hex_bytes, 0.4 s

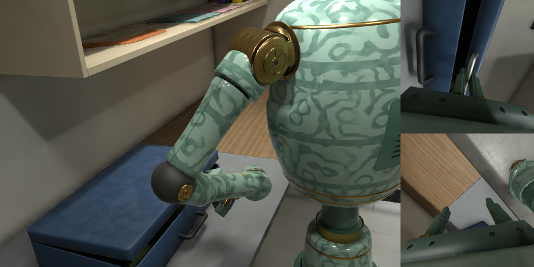R 351 425 1360, -24 93 28, 49 37 -79, 80. L -81 605 965, -85 35 38, -33 -94 13, 10. Base. Camera 748, -3 39 92, 100 9 0

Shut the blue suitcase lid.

80080080080080080046080378281F81280A807EFA800800800
